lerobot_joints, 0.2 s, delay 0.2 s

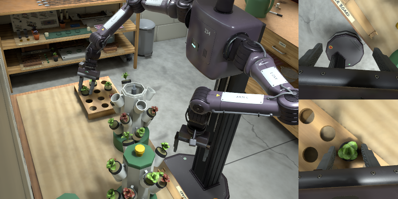R joints 75 64 -114 75 -27 16 -116, 545 -387 73, 34 33 -88, 69 -72 0, 55. L joints 98 79 -115 130 -75 -10 3, 324 303 189, 0 0 -100, 69 -72 0, 110. Torso joints 844. Base. Camera 926 983 1138, -39 -68 -62, -89 44 8
{"right_j1.pos": 75.3, "right_j2.pos": 63.6, "right_j3.pos": -113.7, "right_j4.pos": 75.0, "right_j5.pos": -27.4, "right_j6.pos": 15.9, "right_j7.pos": -116.2, "right_grip.pos": 50, "left_j1.pos": 97.7, "left_j2.pos": 79.4, "left_j3.pos": -115.0, "left_j4.pos": 130.1, "left_j5.pos": -75.4, "left_j6.pos": -10.2, "left_j7.pos": 3.0, "left_grip.pos": 100, "t1.pos": 843.9, "forward.pos": 0.0, "left.pos": 0.0, "turn_left.pos": 0.0}

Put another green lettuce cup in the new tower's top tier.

{"right_j1.pos": 74.6, "right_j2.pos": 63.2, "right_j3.pos": -113.7, "right_j4.pos": 74.3, "right_j5.pos": -26.8, "right_j6.pos": 16.1, "right_j7.pos": -116.1, "right_grip.pos": 45, "left_j1.pos": 97.7, "left_j2.pos": 79.4, "left_j3.pos": -115.0, "left_j4.pos": 130.1, "left_j5.pos": -75.3, "left_j6.pos": -10.2, "left_j7.pos": 3.0, "left_grip.pos": 100, "t1.pos": 843.9, "forward.pos": -0.1, "left.pos": 0.1, "turn_left.pos": 0.0}
